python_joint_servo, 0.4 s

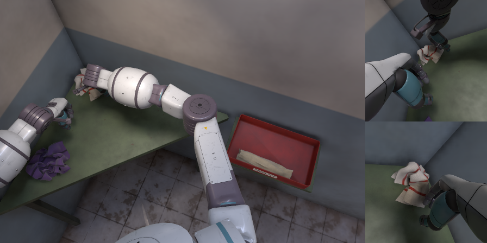R joints 104 17 -88 62 52 -69 52, 946 -43 42, -13 -13 -98, 99 -5 -12, 30, tips 21 33 153, 30 83 155, 6 83 155. L joints 104 45 -85 97 62 -61 41, 813 141 112, -7 0 -100, -95 30 7, 31, tips 21 -32 153, 30 -83 154, 6 -83 154. Torso joints 453. Base. Camera 111 -87 1286, 40 -16 -90, -38 -92 0
right.servo_j([1.807, 0.298, -1.534, 1.083, 0.906, -1.205, 0.908])
right.gripper.move(0.030)
right.move_thumb(0.021, 0.033, 0.153)
right.move_index(0.030, 0.083, 0.155)
right.move_middle(0.006, 0.083, 0.155)
left.servo_j([1.815, 0.780, -1.479, 1.692, 1.074, -1.058, 0.709])
left.gripper.move(0.031)
left.move_thumb(0.021, -0.032, 0.153)
left.move_index(0.030, -0.083, 0.154)
left.move_middle(0.006, -0.083, 0.154)
torso.move(0.453)
base.move(0.000, 0.000, 0.000)

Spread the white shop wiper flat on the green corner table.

right.servo_j([1.792, 0.288, -1.535, 1.062, 0.894, -1.187, 0.908])
right.move_thumb(0.021, 0.033, 0.154)
left.move_thumb(0.022, -0.032, 0.153)
left.move_index(0.030, -0.083, 0.155)
